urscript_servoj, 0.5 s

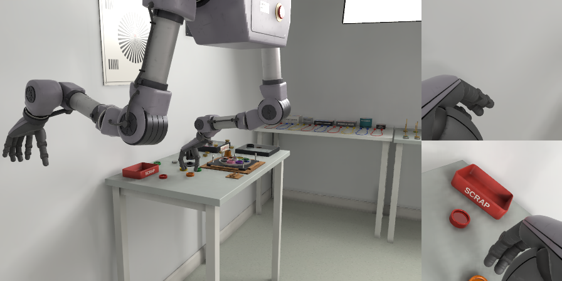R joints -10 7 91 12 -45 -8, 414 -305 38, 0 0 -100, 99 10 0, 41, tips 15 19 125, 23 75 125, 5 75 126, -11 40 66, -27 38 59. L joints 5 9 102 8 -70 2, 511 317 190, 0 0 -100, -100 0 0, 96, tips 15 12 123, 26 -105 124, 5 -106 125, -16 -106 122, -40 -102 103. Torso joints 653. Base. Camera -478 850 434, 55 -81 -19, -83 -56 0
servoj([-0.1701, 0.1246, 1.5947, 0.2104, -0.7873, -0.1407]) # right
rq_move(146) # right
set_thumb([0.015, 0.019, 0.125]) # right
set_index([0.023, 0.075, 0.125]) # right
set_middle([0.005, 0.075, 0.126]) # right
set_ring([-0.011, 0.040, 0.066]) # right
set_little([-0.027, 0.038, 0.059]) # right
servoj([0.0919, 0.1525, 1.7854, 0.1373, -1.2288, 0.0342]) # left
rq_move(0) # left
set_thumb([0.015, 0.012, 0.123]) # left
set_index([0.026, -0.105, 0.124]) # left
set_middle([0.005, -0.106, 0.125]) # left
set_ring([-0.016, -0.106, 0.122]) # left
set_little([-0.040, -0.102, 0.103]) # left
set_torso([0.653])
set_base([0.000, 0.000, 0.0000])

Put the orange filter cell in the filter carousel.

servoj([-0.1652, 0.1200, 1.5806, 0.2079, -0.7775, -0.1444]) # right
set_middle([0.005, 0.076, 0.126]) # right
set_little([-0.027, 0.037, 0.059]) # right
servoj([0.0921, 0.1530, 1.7854, 0.1384, -1.2290, 0.0344]) # left
